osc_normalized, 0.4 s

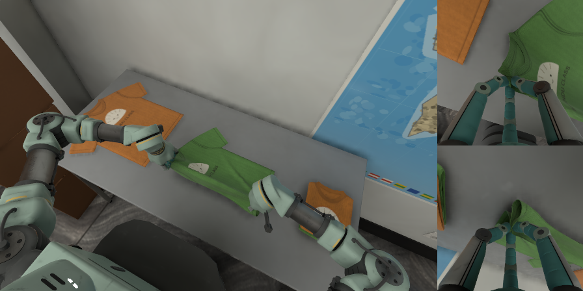R 471 -171 92, 22 0 -97, 0 100 0, 3, tips 0 -5 148, 9 7 147, -9 7 146. L 469 215 93, 22 0 -98, 85 -49 19, 3, tips 0 10 147, 7 -5 148, -8 -5 146. Base. Camera 160 -128 888, 49 21 -85, 43 -90 3

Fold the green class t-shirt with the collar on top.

[0.000, 0.000, 0.000, 0.000, 0.000, 0.000, 0.60, 0.000, 0.000, 0.000, 0.000, 0.000, 0.000, 0.000, 0.000, 0.000, 0.000, 0.000, 0.000, 0.000, 0.000, 0.000, 0.61, 0.000, 0.000, 0.000, 0.000, 0.000, 0.000, 0.000, 0.000, 0.000, 0.000, 0.000, 0.000]
